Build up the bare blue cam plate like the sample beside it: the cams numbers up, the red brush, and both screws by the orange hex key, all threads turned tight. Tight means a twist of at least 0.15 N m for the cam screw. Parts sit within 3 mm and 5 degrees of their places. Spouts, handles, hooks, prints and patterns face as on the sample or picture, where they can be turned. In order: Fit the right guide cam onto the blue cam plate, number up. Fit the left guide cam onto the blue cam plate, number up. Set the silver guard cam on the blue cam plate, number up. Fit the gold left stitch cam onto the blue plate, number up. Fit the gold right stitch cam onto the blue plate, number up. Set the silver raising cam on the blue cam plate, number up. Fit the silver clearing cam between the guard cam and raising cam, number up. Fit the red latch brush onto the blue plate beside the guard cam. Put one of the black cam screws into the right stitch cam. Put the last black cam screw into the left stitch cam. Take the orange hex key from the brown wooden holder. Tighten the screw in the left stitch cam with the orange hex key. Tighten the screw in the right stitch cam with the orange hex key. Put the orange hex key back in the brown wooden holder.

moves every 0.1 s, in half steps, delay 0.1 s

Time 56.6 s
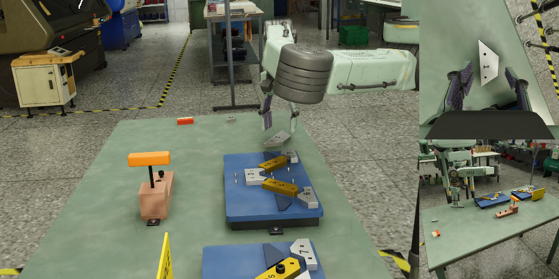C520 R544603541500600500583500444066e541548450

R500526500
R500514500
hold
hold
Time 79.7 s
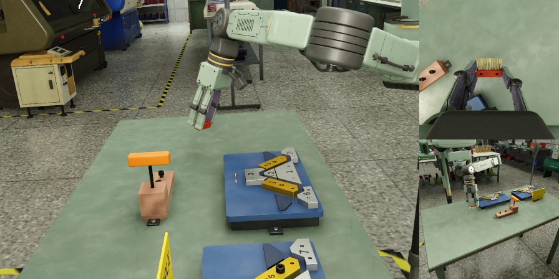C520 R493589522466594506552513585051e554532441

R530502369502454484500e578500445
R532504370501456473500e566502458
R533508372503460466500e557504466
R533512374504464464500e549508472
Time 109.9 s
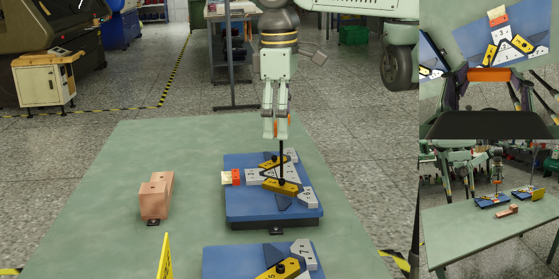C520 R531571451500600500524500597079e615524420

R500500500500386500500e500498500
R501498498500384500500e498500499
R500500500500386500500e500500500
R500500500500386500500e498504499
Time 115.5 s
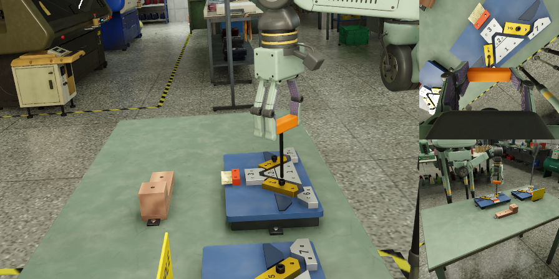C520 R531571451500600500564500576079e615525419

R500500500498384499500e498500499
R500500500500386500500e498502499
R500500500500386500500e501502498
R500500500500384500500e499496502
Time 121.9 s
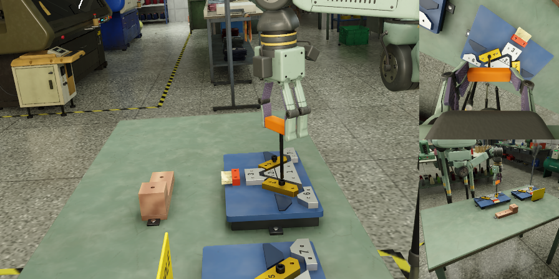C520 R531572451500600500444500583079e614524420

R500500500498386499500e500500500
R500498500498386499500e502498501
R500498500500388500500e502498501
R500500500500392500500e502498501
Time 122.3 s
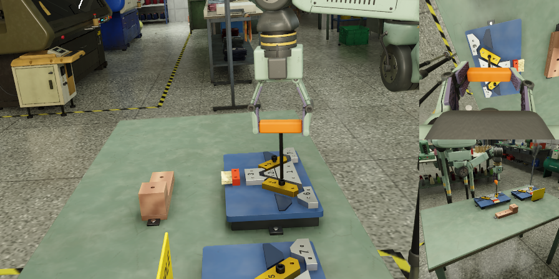C520 R531572451501600500401501511079e614524420

R500504500500422500500e499512496
R500506500500460500500
R500510500500484500500
R500512500498502499500
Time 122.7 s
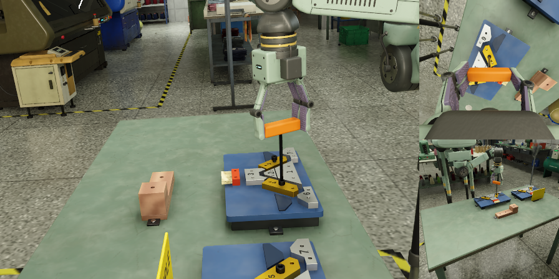C520 R531573451501600501411501455079e614526419

R500508500500548500500
R500502500500594500500e491532487
R500502500502616501500e489536487
R500502500502618501500e494522492
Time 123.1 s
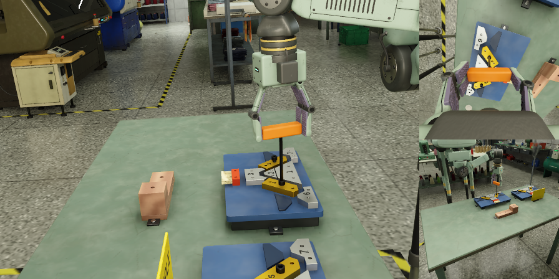C520 R531574451501600500401501486079e613530418

R500502500500618500500e495514496
R500502500500616500500e498506499
R500502500500618500500e499508498
R500502500500618500500e502496501
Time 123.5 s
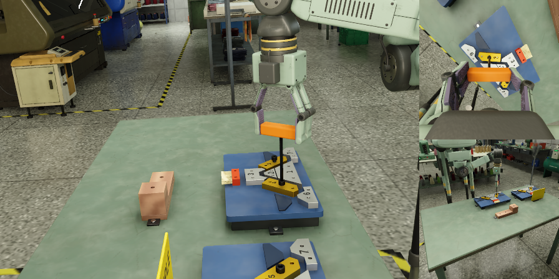C520 R531574451500600500420500560079e612533416

R499502502500620500500e500500500
R500502500500620500500e504496501
R500502500500620500500e504496501
R500502500500618500500e500502500
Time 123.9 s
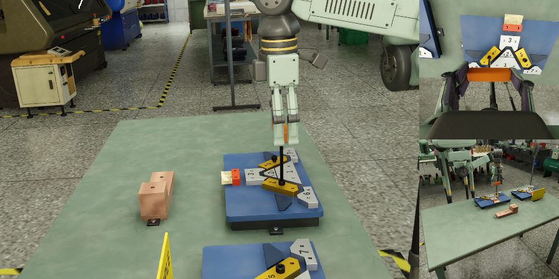C520 R531574451500600499507501600079e612533416

R500502500500618500500e501506498
R500502500500616500500e501506498
R500502500500618500500e502498501
R500502500500616500500e498504499
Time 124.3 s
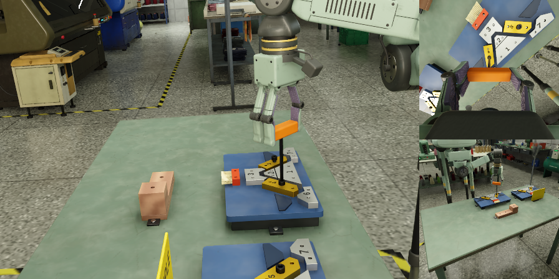C520 R531574451499600500582501557079e612534416

R500502500501618498500e502496501
R500502500502620499500e502498501
R500502500502616501500e502500501
R500502500500616500500e499508498
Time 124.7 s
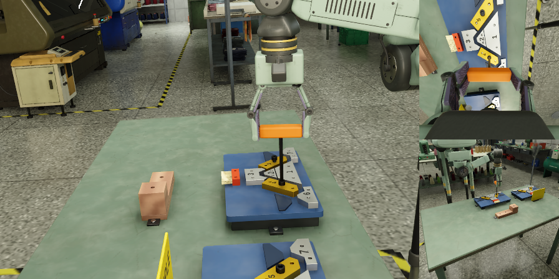C520 R531574451500600500596500472079e612533416

R500502500500618500500e499506498
R500502500500618500500e502498501
R500502500502618501500e500500500
R500502500500610500500
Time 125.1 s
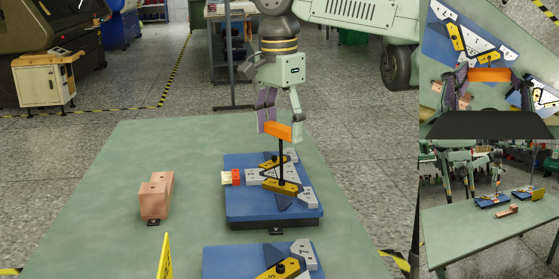C520 R531574451500600500540500408079e612533416

R500502500500568500500e490526493
hold
hold
R500502500500500500500
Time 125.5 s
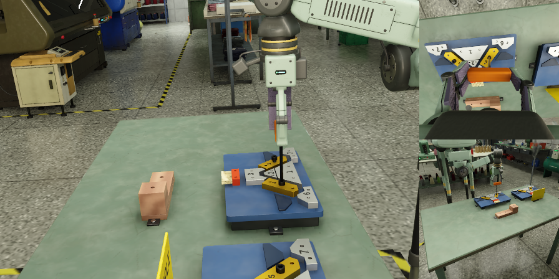C520 R531574451500600500488500401079e611537415

hold
R500500500
R500490500500494500500
R500480500500480500500
R500484500500444500500e508464510
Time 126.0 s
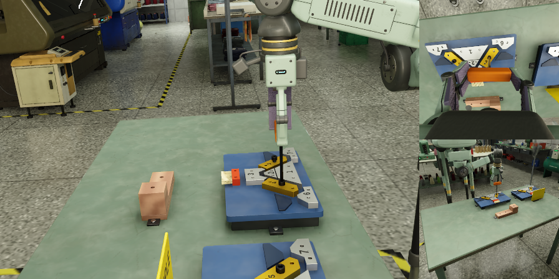C520 R531574451500600500489500401079e611536415

R500494500500406500500e517452515
R500498500500390500500e518450517
R500500500500388500500e517450519
R500500500500386500500e508476510
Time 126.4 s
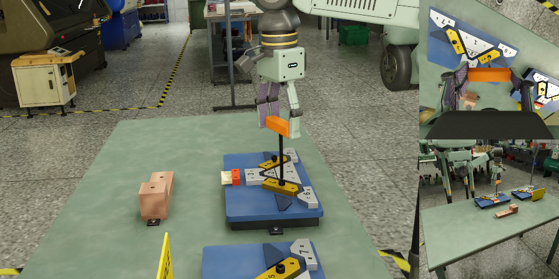C520 R531572451500600500548500412079e614528418

R500500500500384500500e500502500
R498500499500384500500e500500500
R500498500500384500500e498500499
R500498500498386499500e499504498
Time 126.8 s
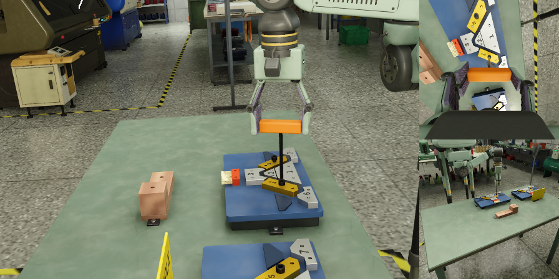C520 R531572451500600501598500479079e615524420

R500500500498386499500e498502499
R500500500500386500500e498502499
R500500500500386500500e503492503
R500500500500384500500e500498500
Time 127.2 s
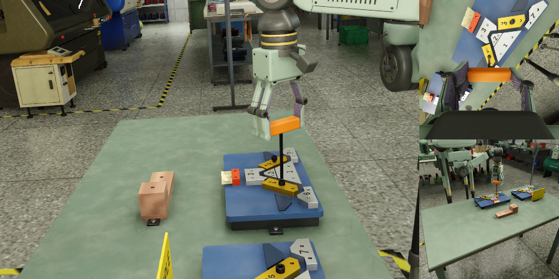C520 R531572451500600500580500561079e614525419

R500500500500384500500e497508497
R500500500500388500500e500502500
R501500498500386500500e498502499
R500498500500386500500e499496502
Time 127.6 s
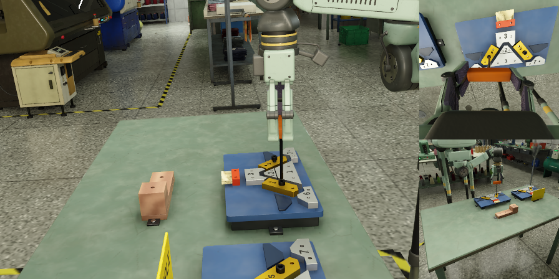C520 R531572451500600500505500600079e614525419

R500500500500386500500e498498501
R500500500498386499500e498500499
R500500500500388500500e500498500
R500500500500384500500e499506498
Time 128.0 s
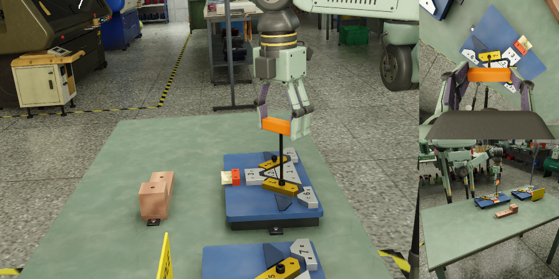C520 R531572451500600500428500569079e614524419

R500500500500386500500e500502500
R500500500500386500500e499498502
R501500498498394499500e500498500
R500502500500424500500e497512495
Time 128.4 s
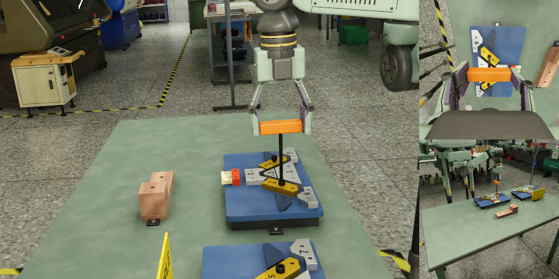C520 R531572451500600500401500490079e614524420

R500504500500458500500
R500510500500484500500
R502512501500504500500
R500510500500546500500
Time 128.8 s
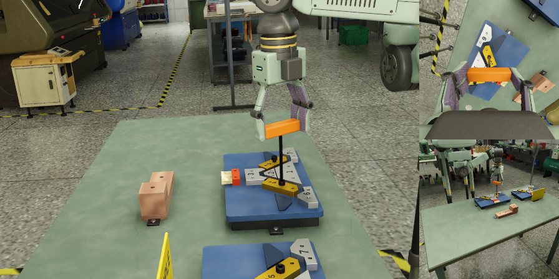C520 R531573451501600500412501453079e614526419

R500504500500590500500e491528489
R500502500500612500500
R500502500500612500500e488532490
R500502500500614500500e497510497
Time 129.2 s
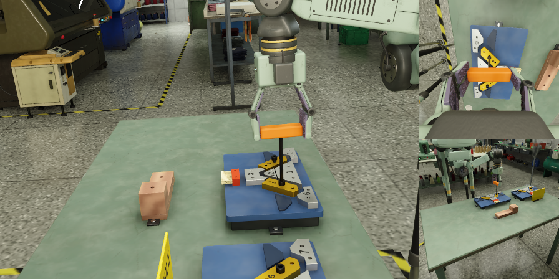C520 R531574451500600500400500507079e612532417

R500502500500616500500e501494502
R500502500500616500500e500500500
R500502500500614500500e500502500
R500502500501612498500e498502499
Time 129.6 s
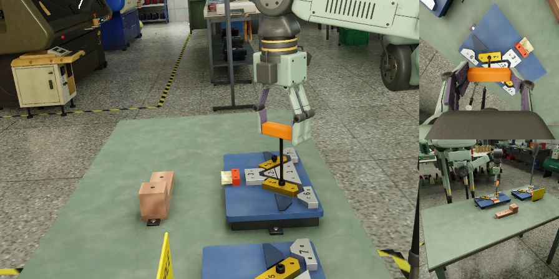C520 R531574451500600500440500580079e612533416

R500502500500612500500e501494502
R500502500500614500500e498504499
R500502500500612500500e500500500
R500502500500612500500e500502500
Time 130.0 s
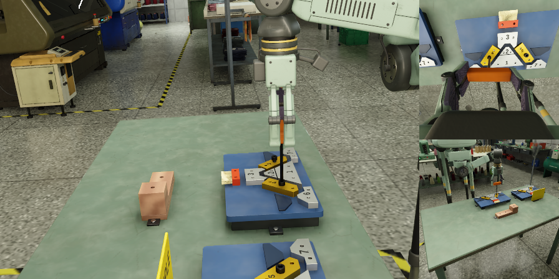C520 R531574451500600500521501598079e612533416

R500502500500614500500e504496501
R500502500500614500500e501506498
R500502500500614500500e500502500
R500502500500614500500e502498501
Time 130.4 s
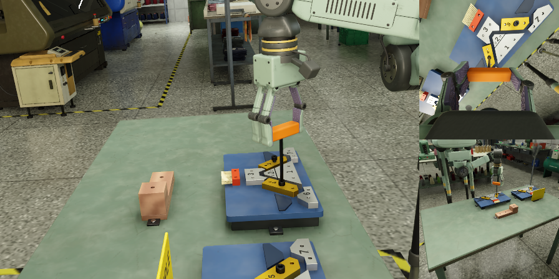C520 R531575451499600500587501549079e612534416

R500502500500614500500e500500500
R500502500500612500500e500500500
R500502500501616498500e496504499
R500502500502612499500e502496501
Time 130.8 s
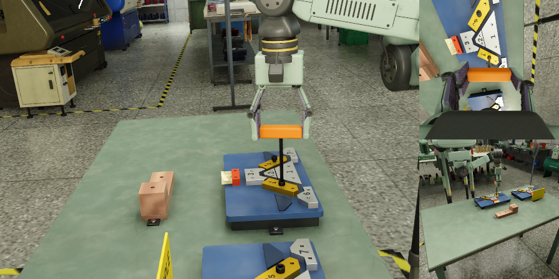C520 R531575451499600500594500465079e612533416

R501502498502610501500e500502500
R500502500500594500500e497510497
R500502500500570500500e499496502
R500502500500540500500e505484505
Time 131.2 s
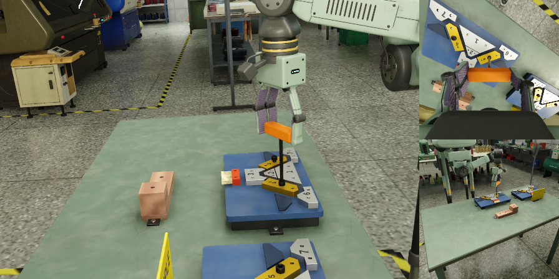C520 R531575451500600500542501409079e612534416

hold
hold
hold
R500498500501496498500
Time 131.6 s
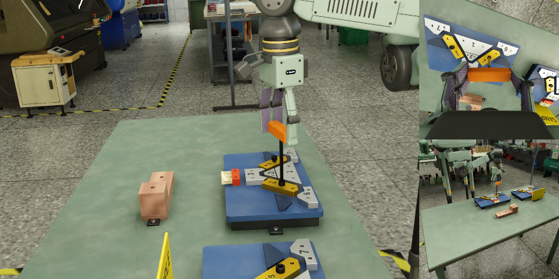C520 R531575451499600500527501404079e613532417

R498494499501490498500
R498484499501492498500
R500476500498492499500
R498476499498476499500e502474509
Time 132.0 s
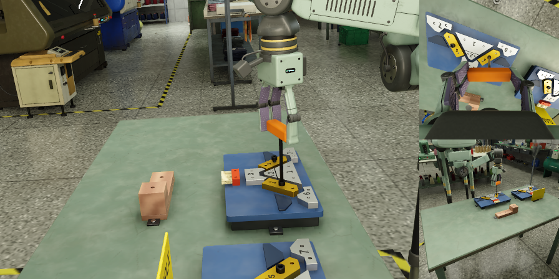C520 R531573451500600501531501405079e612531417

R494480500500454500500e501466513
R493478504500432500500e502460515
R491476510500416500500e493478509
R492476514500410500500e485496502
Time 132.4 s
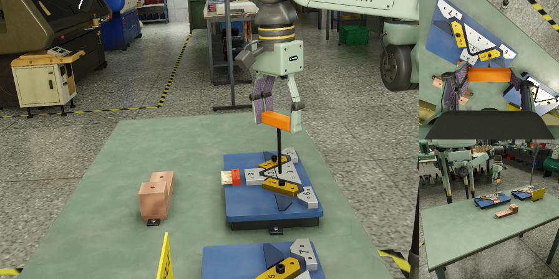C520 R530568451500600500559500420079e613524420

R493482517500408500500e484504500
R495486517498408499500e484502500
R497488520498408499500e484502500
R497490520500408500500e489494503
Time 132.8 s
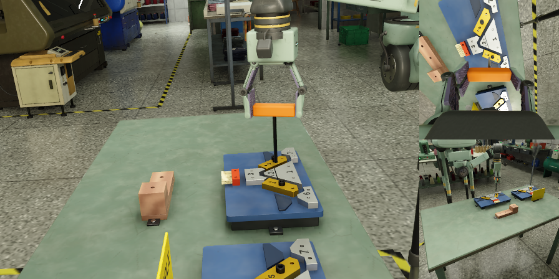C520 R528564455500600500597500476079e609524420

R499492520500406500500e487498503
R499492520500404500500e484506500
R499494520500408500500e487500501
R499494520501406498500e487500501
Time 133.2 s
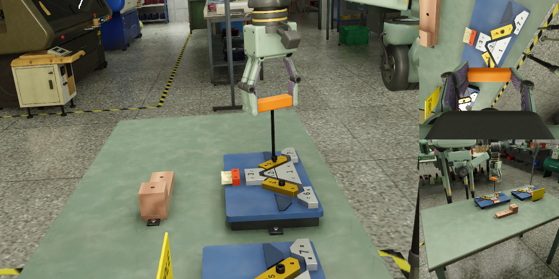C520 R528562459500600500590500545079e606524420

R500496521501408498500e489496503
R499498518500408500500e491498502
R499498518498406499500e487502501
R500498521498404499500e489500501
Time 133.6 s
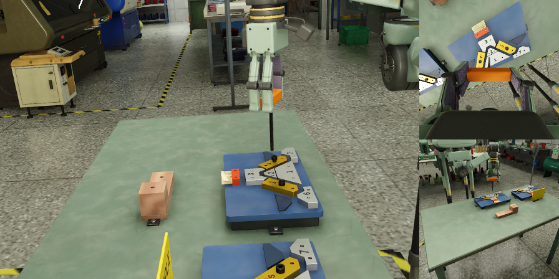C520 R528561463500600500540500592079e604523421

R500498521500408500500e489500501
R500498521500408500500e489500501
R502500521500408500500e491500502
R502502521500408500500e491500502
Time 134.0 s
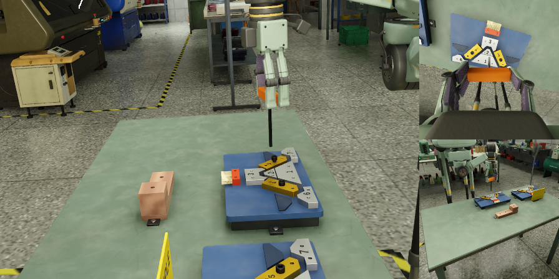C520 R528561468501600500470500595079e601523421

R502502521500404500500e487504501
R504504522500404500500e491496504
R504504522498408499500e491498502
R506506524498408499500e485506500
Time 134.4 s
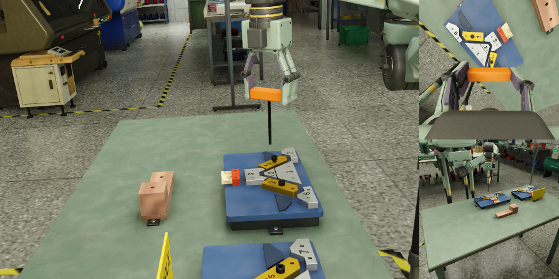C520 R528562473500600500416500554079e600523422

R506510524500408500500e491502502
R508512523500416500500e499494504
R511512522500430500500e498500499
R508510515500456500500e499504498
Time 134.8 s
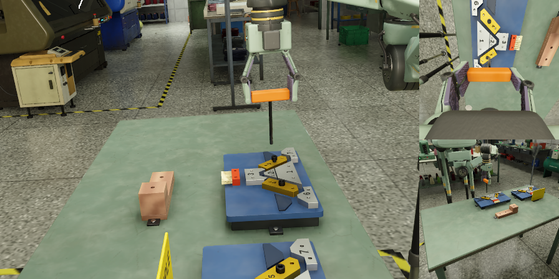C520 R530564478501600500401501489079e598522422

R506506510500478500500e502500499
R503502505
R501502502500498500500
hold
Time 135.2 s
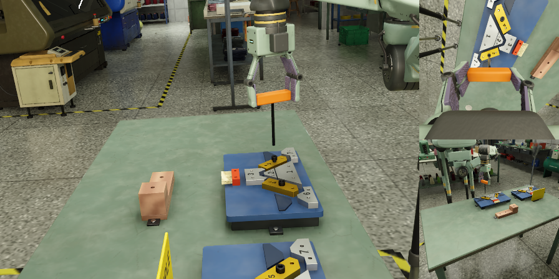C520 R531566480501600500405501468079e598523422

hold
R501500498
hold
hold
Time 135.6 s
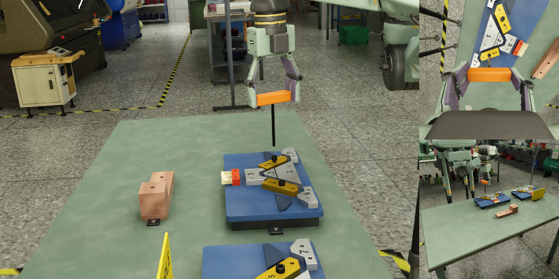C520 R531566480501600500405501468079e598523422

hold
R500510500
R502520501
R500524500
R500522500
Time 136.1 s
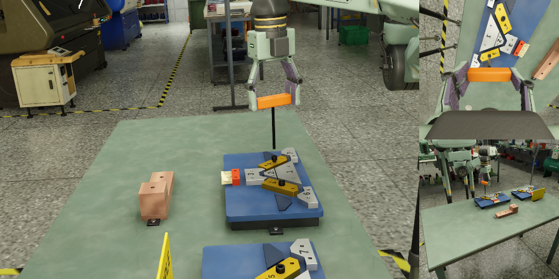C520 R531568480501600500405501468079e598524421

R500518500
R500512500
R500510500
R500508500
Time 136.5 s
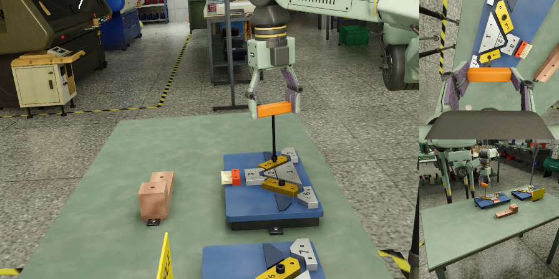C520 R531572480501600500405501468079e598526421

R500506500
hold
hold
R500502500500546500500
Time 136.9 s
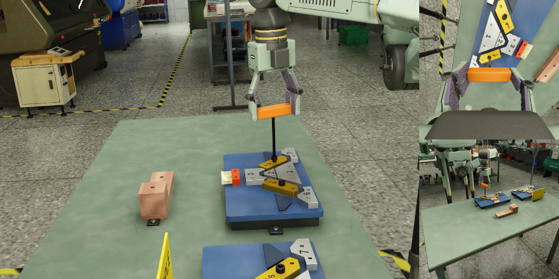C520 R531573480501600500405501468079e597526420

R500502500500592500500e477548487
R501502498500612500500e486532492
R501502498500614500500e490518497
R500502500500612500500e498504499
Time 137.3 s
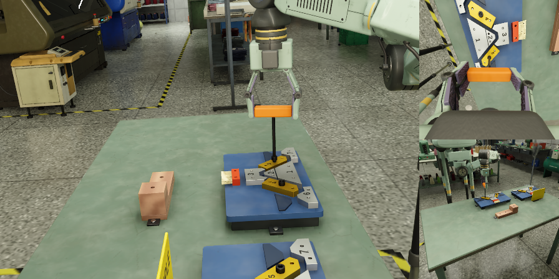C520 R531573480500600500405500532079e595532419

R498502499498612499500e501492502
R498502499500612500500e498500501
R500502500500612500500e500500500
R500502500500612500500e502496501
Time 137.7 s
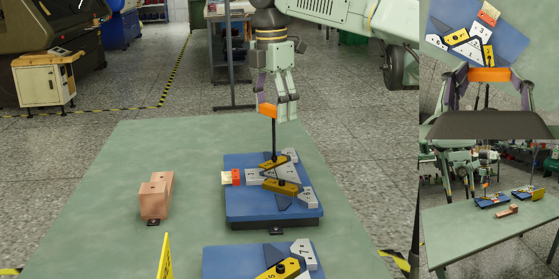C520 R531573480500600500460500592079e594533419

R500502500500612500500e500502500
R500502500500610500500e502498501
R500502500500610500500e502500499
R500502500500612500500e500500500
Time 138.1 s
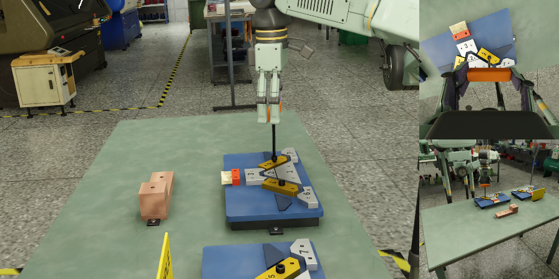C520 R531573480500600500542500591079e595533419

R500502500500612500500e502500499
R500502500500612500500e501504498
R500502500500612500500e502500499
R500502500500610500500e500500500
